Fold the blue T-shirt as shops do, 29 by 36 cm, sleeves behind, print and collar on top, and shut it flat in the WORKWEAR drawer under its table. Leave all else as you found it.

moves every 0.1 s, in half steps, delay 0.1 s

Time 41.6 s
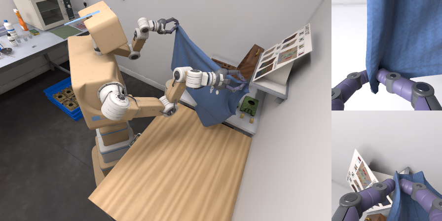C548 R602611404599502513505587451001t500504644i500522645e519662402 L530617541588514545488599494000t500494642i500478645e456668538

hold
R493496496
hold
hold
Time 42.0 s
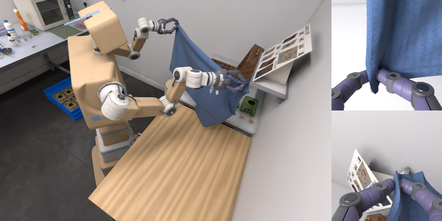C548 R602611404599502513505587451001t500504644i500522645e519662402 L530617541588513545488599494000t500494642i500478645e456668538

hold
hold
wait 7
B500501496
B501502487
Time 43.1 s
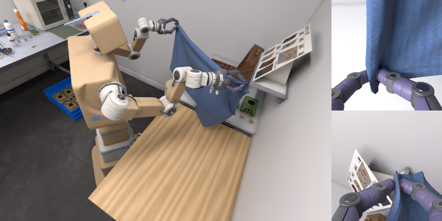C548 R601611404599502513505587451001t500504644i500522645e519662402 L531617541588513545488599494000t500494642i500478645e456668538

B501503476
L499498498 B502505465
B502506455
B503507446
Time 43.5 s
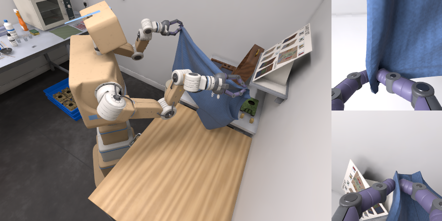C548 R599611392600502505501587451001t500504644i500522645e517662398 L539617534592513538488599495000t500494642i500478645e462668538

R494496498 B504508438
B504509433
B504510427
B504511421
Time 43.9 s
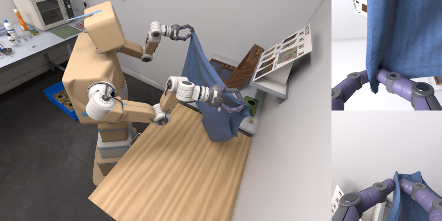C548 R589611366599502487492587451001t500504644i500522645e511662387 L556617516597514521487599497000t500494642i500478645e480668534

B505511419
B505511417
B505511417
B505511418
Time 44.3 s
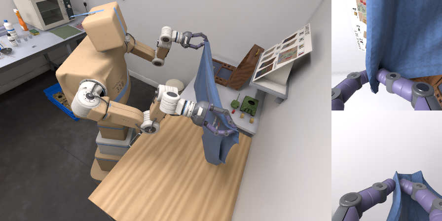C548 R570611335593502464480587455001t500504643i500522645e498662374 L573617489599514497487599500000t500494642i500478645e503668525

B505511420
B504511425
B504510430
B503509436
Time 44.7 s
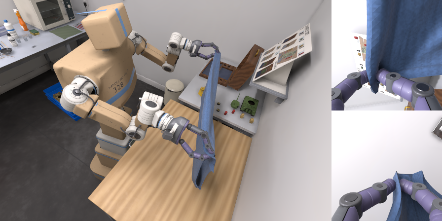C548 R545611311583502444471587460001t500505643i500522645e484662365 L583617460596513475487599503000t500494642i500478645e523668510

B503507446
B503506454
B502505464
B501504473
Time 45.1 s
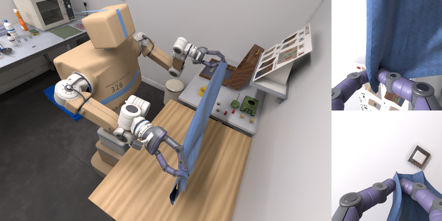C548 R525611298573502432465587465001t500505643i500522645e473662361 L586617440591513461488599505000t500494642i500478645e535668497

B501502483
hold
hold
R496496501502500501500
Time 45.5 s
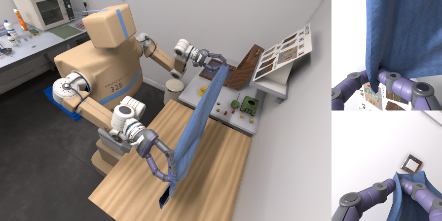C548 R520611295570502429464587467001t500505643i500522645e469662359 L586617434589513457488599506000t500494642i500478645e539668492

R495496503
Rt500511494i500478492
Rt500510494i500480493
hold
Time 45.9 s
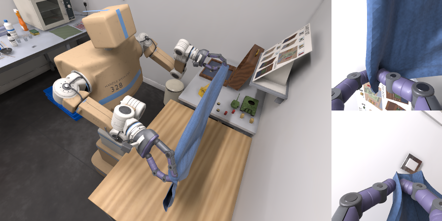C548 R520611295570503429463587467001t500505643i500522646e469661359 L586617434589513457488599506000t500494642i500478645e539668492

hold
hold
hold
hold
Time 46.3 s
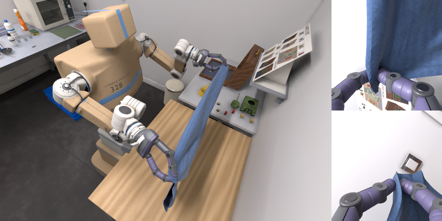C548 R520611295570503429463587467001t500505643i500522646e469661359 L586617434589513457488599506000t500494642i500478645e539668492

hold
hold
hold
hold
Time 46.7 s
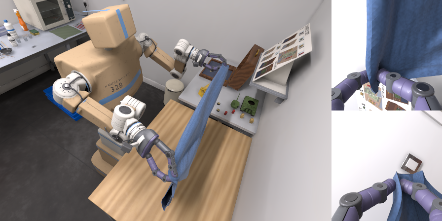C548 R520611295570503429463587467001t500505643i500522646e469661359 L586617434589513457488599506000t500494642i500478645e539668492

hold
hold
hold
hold
hold
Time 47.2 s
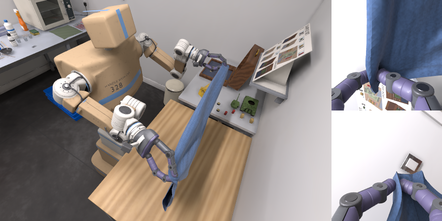C548 R520611295570503429463587467001t500505643i500522646e469661359 L586617434589513457488599506000t500494642i500478645e539668492

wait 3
R495488503e499494502 L498488501e500492500
R495472503e499478502 L498474501e498478499
R495456503e499462502 L496458501e499462498
R495444505e502450501 L496446501e500454494
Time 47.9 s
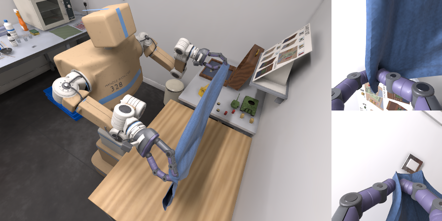C548 R520609295570503429463587467001t500505643i500522646e469659359 L586615434589513457488599506000t500494642i500478645e539666492

R495442505e502446501 L498442501e500450492
R495448503e502452501 L498448501e499454496
R496454501e499460502 L498454501e498458499
R495454503e499460502 L498454501e498458499
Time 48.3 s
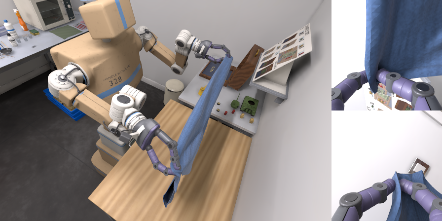C548 R520598295570503429463587467001t500505643i500522646e469648359 L586604434589513457488599506000t500494642i500478645e539655491

R495456503e499462504 L498456501e498460501
R493454502e499460504 L496456501e499460502
R493460502e498466506 L496460501e498462506
R495470503e495478509 L498470501e497470512
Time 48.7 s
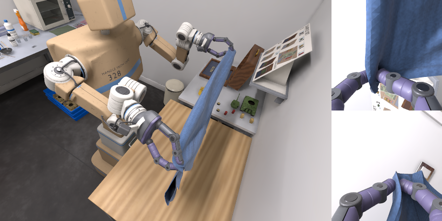C548 R520589295570503429463587467001t500505643i500522646e469640359 L586595434589513457488599506000t500494642i500478645e538647491

hold
hold
hold
hold
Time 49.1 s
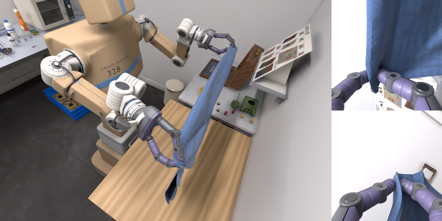C548 R520586295570503429463587467001t500505643i500522646e468637360 L586592434589513457488599506000t500494642i500478645e538643493

hold
hold
hold
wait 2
R501496502 L504498499
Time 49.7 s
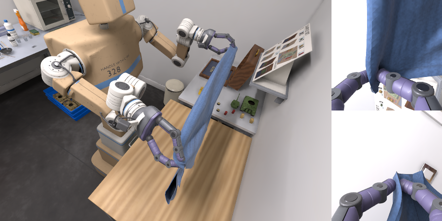C548 R520586295570503429463587467001t500505643i500522646e468637360 L586592434589513457488599506000t500494642i500478645e538643492

R508500500 L515502498
R519504497499500498500 L528506495
R528508497 L539508492499502498500
R532508496499500498500 L542510491
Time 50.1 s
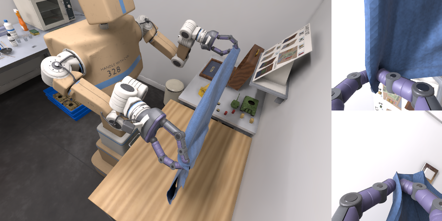C548 R523587295570502429464587467001t500505643i500522646e468638362 L591593433589513457488599506000t500494642i500478645e538644492

R532508496499498496500e495516511 L542512491
R532510496e490518499 L541512493501502498500
R530512496499500498500t500511493i500477491e492516500 L542512491
R531512494497500495500t500510494i500479492 L540512490498502499500
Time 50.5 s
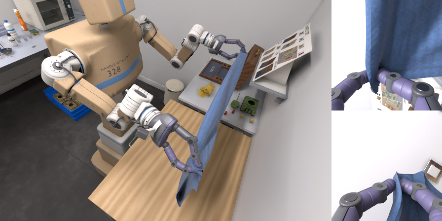C548 R531590294571501429466588467001t500505643i500522646e467641364 L601596431589513455489599506000t500494642i500478645e536646491

R531512494i500480493 L539510492499502498500
R530514496499498498500 L539512492
R530514496499498498500 L540514490
R531514494497500495500e496504493 L540516490498502499500
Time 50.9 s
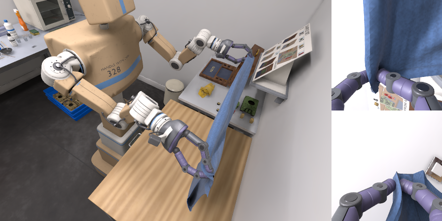C548 R539593292571499430468588466001t500505643i500522646e467643366 L610600429588512454490599505000t500494642i500478645e535647490

R531516492e490504483 L540516490
R529516491499500498500t500511493i500477491e494500486 L536516489499502498500
R527518491499498498500t500510495i500480493 L536516489
R527518491 L538520492501502498500
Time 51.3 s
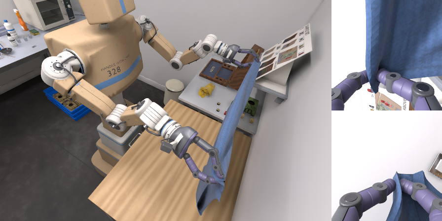C548 R546597291571497430470588465001t500505643i500522646e466643364 L619604427588511453490599505000t500494642i500478645e535646489

R529520491t500510494 L538520490
R529520493 L536520489499502498500
R527522491501498498500 L534520489
R527522491 L534522491
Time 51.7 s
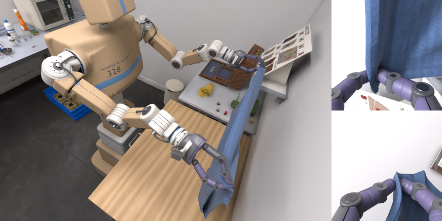C548 R553602289572496430470589464001t500505643i500522646e467642364 L628609424587510452492600504000t500494642i500478645e536645489

R525524490t500511493i500477491 L534524489499502498500
R525524492t500510494i500479492 L532524490
R525526492 L532526490
R525528490498498499500 L532526490
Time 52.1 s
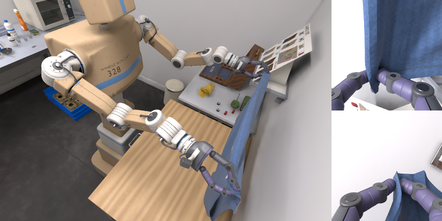C548 R560608287572496431471589464001t500505643i500522646e468640364 L636615422587508451493600504000t500494642i500478645e537643488

R524528490 L530528489499502498500
R519524491t500511493i500477491 L524524490
R514518495i500478492 L517518492
R507512498t500510494i500480492 L509512496
